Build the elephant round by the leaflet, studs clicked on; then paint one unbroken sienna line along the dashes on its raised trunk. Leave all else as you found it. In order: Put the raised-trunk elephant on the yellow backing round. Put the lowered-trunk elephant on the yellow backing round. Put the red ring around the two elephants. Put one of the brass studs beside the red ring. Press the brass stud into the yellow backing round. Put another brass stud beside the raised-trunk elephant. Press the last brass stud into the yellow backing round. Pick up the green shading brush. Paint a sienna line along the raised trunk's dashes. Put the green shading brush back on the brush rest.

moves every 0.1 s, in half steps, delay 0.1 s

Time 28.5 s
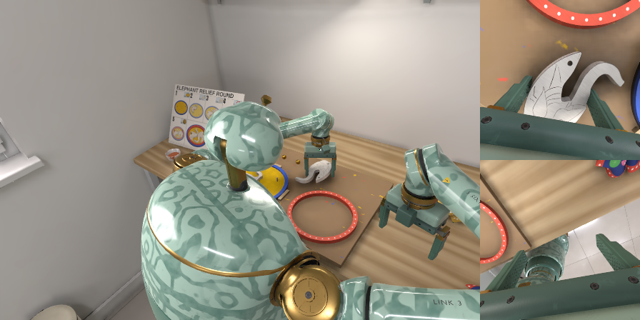C535 R577651367500600499557499418110e587603296 L552691481495598480403500523090e483646487

hold
hold
hold
L500500500500500500492
hold
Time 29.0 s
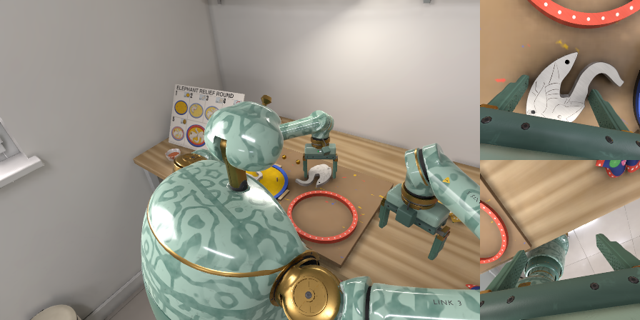C535 R577651367500600499557499418110e587603296 L552691481495598480402500522094e483646487

hold
L498498499501500498513
hold
hold
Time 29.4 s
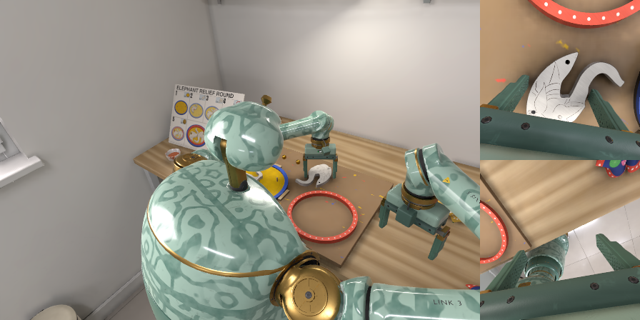C535 R577651367500600499557499418110e587603296 L552691481496598480402500522101e483646487

hold
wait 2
L500500503511498499500
L501500506522494497500
L501502506527492495500
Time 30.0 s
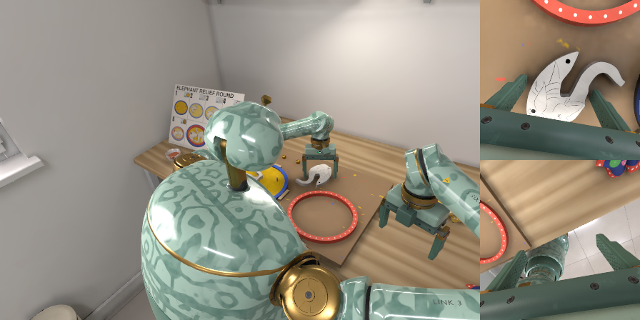C535 R578651367500600499557499418110e587603296 L552691481497599488402499520101e482646487

L501504506527492495500
L502502504517494498500
hold
hold
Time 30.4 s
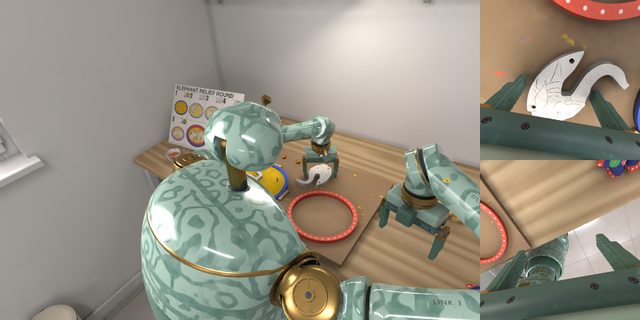C535 R578651367500600499557499418110e587603296 L553692482499600500401499516101e482646487

hold
L498498499500500500480
hold
hold
hold
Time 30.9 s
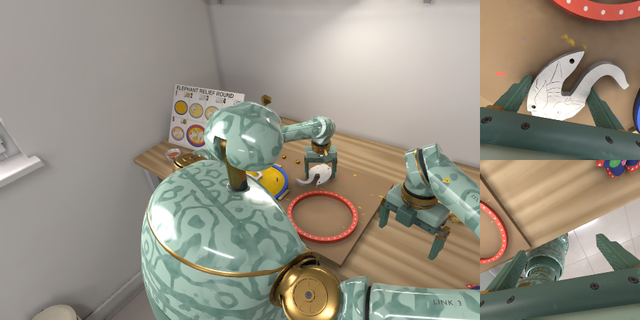C535 R578651367500600499557499418110e587603296 L553692482499600500401499516087e482646487

hold
L499500502500500500492
hold
hold
L498500499500500500504
